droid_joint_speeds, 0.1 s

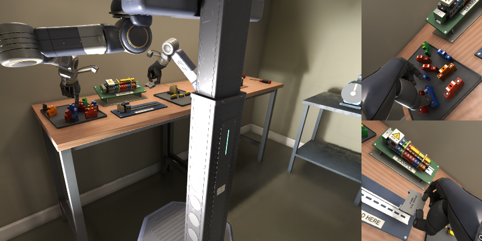R joints 15 20 -41 123 -2 -104 28, 423 -95 949, 1 4 -100, 100 0 1, 12, tips 18 28 107, 17 65 108, 6 45 64, -10 42 58, -22 41 52. L joints 81 84 -109 108 60 -38 29, 468 305 903, 3 -1 -100, -98 21 -3, 23, tips 15 -20 125, 15 -73 126, 6 -44 74, -10 -40 66, -21 -39 59. Torso joints 590. Base. Camera -579 570 1235, 70 -60 -39, -65 -76 3

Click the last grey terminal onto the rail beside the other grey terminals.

[-0.19, -0.19, 0.14, -0.01, 0.34, 0.48, 0.43, 1.00, 0.000, 0.000, 0.000, 0.000, 0.000, 0.000, 0.000, 0.000, 0.000, 0.000, 0.000, 0.000, 0.000, 0.000, 0.000, 0.00, 0.00, 0.00, 0.01, 0.00, 0.00, 0.00, 0.75, 0.000, 0.000, 0.000, 0.000, 0.000, 0.000, 0.000, 0.000, 0.000, 0.000, 0.000, 0.000, 0.000, 0.000, 0.000, 0.000, 0.000, 0.000, 0.00]
